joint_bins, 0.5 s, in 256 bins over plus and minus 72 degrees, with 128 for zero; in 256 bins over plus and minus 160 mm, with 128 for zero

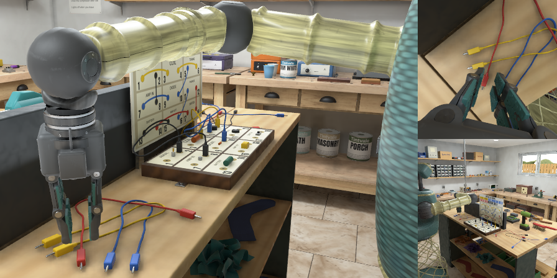R joints 97 -11 86 93 -87 -89 140, 514 371 940, 8 -7 -99, -60 -80 0, 24. Torso joints 604. Base. Camera 52 684 1219, 57 -77 -27, -80 -60 2

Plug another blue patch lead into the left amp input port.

125 135 131 138 131 132 152 53 129 128 128 128
